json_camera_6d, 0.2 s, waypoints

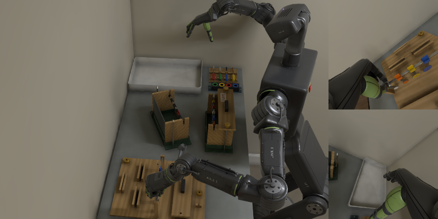R 171 -346 1972, 1 74 67, -92 -25 30, 96, tips 15 -12 123, 21 106 124, 4 106 125, -13 107 122, -28 104 102. L -28 315 1549, 1 75 67, 99 7 -8, 0, tips 15 -37 124, 16 -55 126, 6 -44 74, -10 -40 66, -21 -39 60. Base. Camera 1390, -1 -74 -67
{"right": {"position": [0.171, -0.346, 1.972], "rotation": [-0.392, 0.617, -0.682, -0.920, -0.254, 0.299], "gripper": 0.096, "thumb": [0.015, -0.012, 0.123], "index": [0.021, 0.106, 0.124], "middle": [0.004, 0.106, 0.125], "ring": [-0.013, 0.107, 0.122], "little": [-0.028, 0.104, 0.102]}, "left": {"position": [-0.028, 0.315, 1.549], "rotation": [0.104, -0.663, 0.742, 0.995, 0.065, -0.081], "gripper": 0.000, "thumb": [0.015, -0.037, 0.124], "index": [0.016, -0.055, 0.126], "middle": [0.006, -0.044, 0.074], "ring": [-0.010, -0.040, 0.066], "little": [-0.021, -0.039, 0.060]}, "base": [0.000, 0.000, 0.000]}

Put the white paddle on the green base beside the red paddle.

{"right": {"position": [0.171, -0.346, 1.972], "rotation": [-0.392, 0.617, -0.683, -0.920, -0.255, 0.299], "gripper": 0.096, "thumb": [0.015, -0.012, 0.123], "index": [0.021, 0.106, 0.124], "middle": [0.004, 0.106, 0.125], "ring": [-0.013, 0.107, 0.122], "little": [-0.028, 0.104, 0.102]}, "left": {"position": [-0.028, 0.315, 1.549], "rotation": [0.102, -0.664, 0.741, 0.995, 0.065, -0.078], "gripper": 0.000, "thumb": [0.015, -0.041, 0.124], "index": [0.016, -0.051, 0.126], "middle": [0.006, -0.044, 0.074], "ring": [-0.010, -0.040, 0.066], "little": [-0.021, -0.039, 0.060]}, "base": [0.000, 0.000, 0.000]}
